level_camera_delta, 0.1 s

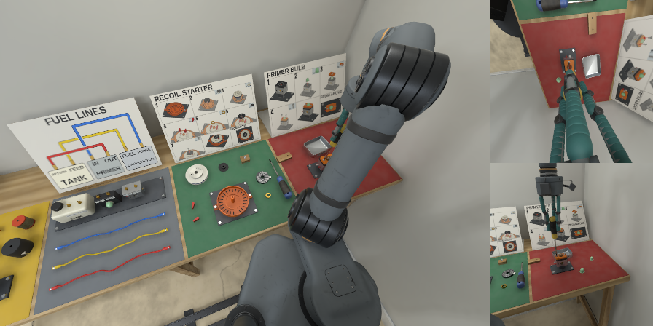R 327 532 456, 0 100 0, -83 0 55, 32. Camera 771, 0 84 54, 100 0 0

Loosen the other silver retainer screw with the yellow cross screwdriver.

R500503500500464500483
